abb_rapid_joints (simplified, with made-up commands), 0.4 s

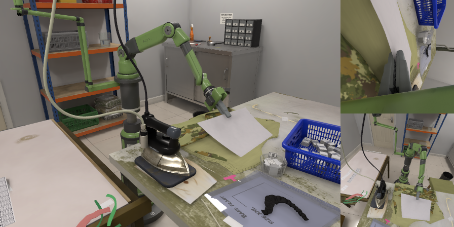R joints -16 63 86 47 -31 -106, 643 117 852, 81 -6 -58, 58 -4 82, 1. Camera 1230 -696 1281, -72 58 -38, 64 77 -1
MoveAbsJ [-16.2,63.0,85.8,46.8,-31.2,-105.6], v10, fine, tool0;
g_MoveTo 1.5;

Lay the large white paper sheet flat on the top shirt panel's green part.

MoveAbsJ [-16.0,66.4,86.1,42.8,-30.8,-102.1], v150, fine, tool0;
g_MoveTo 0.0;
